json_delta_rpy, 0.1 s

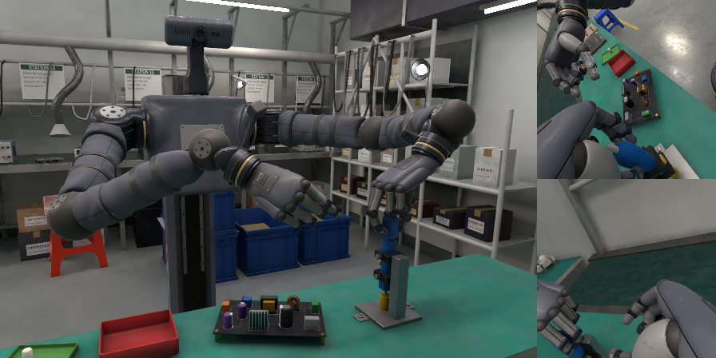R 623 83 219, 0 83 -56, 100 -1 0, 18, tips 15 24 125, 15 70 125, 6 44 74, -10 40 66, -22 39 59. L 619 224 174, 0 -1 -100, 12 99 -1, 26, tips 15 -26 124, 24 -67 126, 6 -66 125, -10 -40 66, -21 -39 59. Base. Camera 1148 -252 381, -90 39 -18, 40 92 0

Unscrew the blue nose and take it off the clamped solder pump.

{"left": {"position": {"x": 0.3, "y": -0.4, "z": 0.6}, "rotation": {"roll": 0.2, "pitch": -0.4, "yaw": 4.4}, "grip": 0.25, "thumb": {"thumb_x": 0.1, "thumb_y": 4.4, "thumb_z": 0.1}, "middle": {"middle_x": 0.0, "middle_y": 1.2, "middle_z": 0.0}}}
